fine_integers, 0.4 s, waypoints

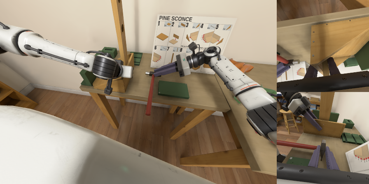R 573 71 56, -16 85 -50, 98 18 0, 21. L 510 234 54, 71 12 -70, -17 99 0, 29. Base. Head 20 52. Camera 140 24 413, 58 21 -79, 34 -94 0
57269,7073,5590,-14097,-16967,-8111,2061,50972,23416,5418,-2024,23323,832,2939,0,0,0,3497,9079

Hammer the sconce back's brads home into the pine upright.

57390,7097,5128,-14137,-16895,-8068,0,50864,24141,4738,-1987,23415,776,23,-1,-4,2,3478,9075
